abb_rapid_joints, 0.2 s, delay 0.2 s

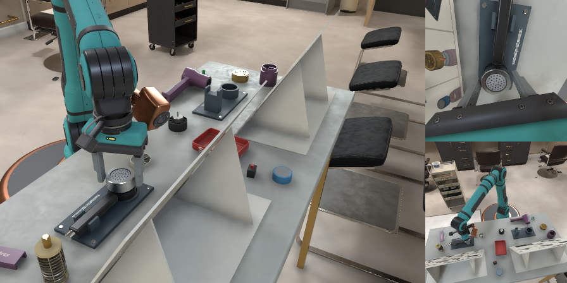R joints 55 7 98 0 75 -149, 442 -536 52, 0 0 -100, -100 -8 0, 67. Camera 726 -1110 537, -14 83 -54, 98 19 4
MoveAbsJ [54.6,6.6,98.3,0.1,75.0,-149.5], vmax, fine, tool0;
g_MoveTo 67.0;

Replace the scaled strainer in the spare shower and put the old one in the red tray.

MoveAbsJ [54.6,6.5,98.4,0.0,75.0,-90.8], vmax, fine, tool0;
